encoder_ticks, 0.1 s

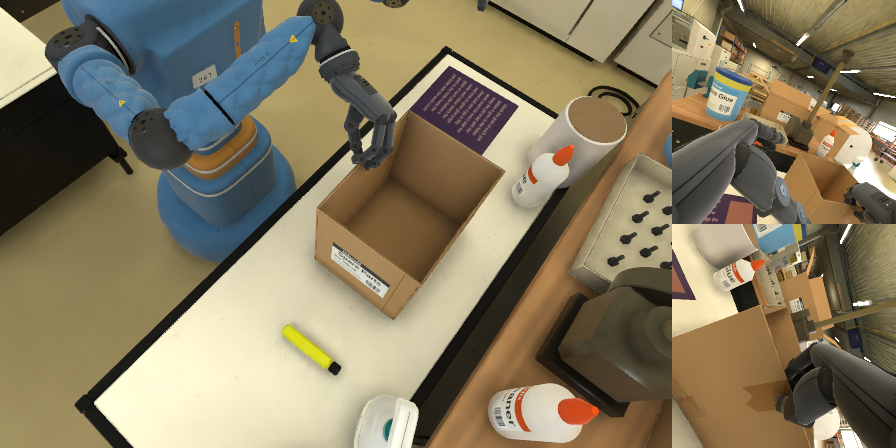R joints 116 13 -76 90 44 -106 40, 641 -79 219, 28 -50 -82, 95 23 19, 4, tips 17 40 121, 25 62 125, 6 60 126, -12 44 115. L joints 78 37 -4 111 69 -88 77, 574 229 342, 26 -88 -41, -97 -24 -10, 96, tips 17 13 122, 29 -106 124, 6 -107 125, -18 -107 121. Torso joints 221. Camera 840 -448 817, -23 36 -90, 77 64 6
3365,2197,1186,3066,2548,846,2500,4,17,40,121,25,62,125,6,60,126,-12,44,115,2937,2472,1997,3307,2835,1043,2928,96,17,13,122,29,-106,124,6,-107,125,-18,-107,121,221

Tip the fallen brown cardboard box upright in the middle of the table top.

3380,2194,1187,3053,2559,849,2492,33,17,21,123,26,76,125,6,75,125,-14,70,120,2938,2472,1997,3307,2835,1043,2928,96,17,13,122,29,-106,124,6,-107,125,-18,-107,121,220
